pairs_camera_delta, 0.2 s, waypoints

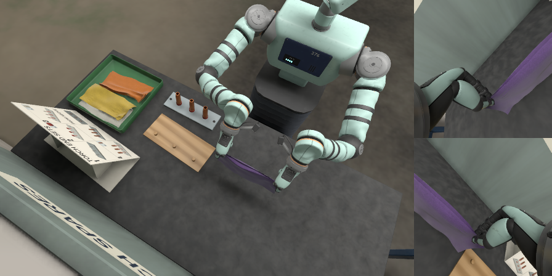R 57 63 883, -2 42 91, -51 77 -38, 0, tips 13 24 105, 18 36 103, 3 37 104. L 240 164 840, -2 42 91, 51 -77 38, 0, tips 13 -23 105, 17 -34 103, 4 -35 104. Base. Camera 1028, 2 -42 -91

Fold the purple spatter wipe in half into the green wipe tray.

R: position x=+0 y=+0 z=+0 rotation rx=-0.1 ry=+0.1 rz=-0.2 thumb thumb_x=+3 thumb_y=+28 thumb_z=-11 index index_x=-3 index_y=-14 index_z=-8 middle middle_x=+1 middle_y=-7 middle_z=-4 | L: position x=+0 y=+0 z=+0 rotation rx=+0.1 ry=+0.1 rz=-0.3 thumb thumb_x=+3 thumb_y=-31 thumb_z=-12 index index_x=-2 index_y=+12 index_z=-7 middle middle_x=+1 middle_y=+6 middle_z=-4 | base forward=-22 left=-124 turn_left=+0.0
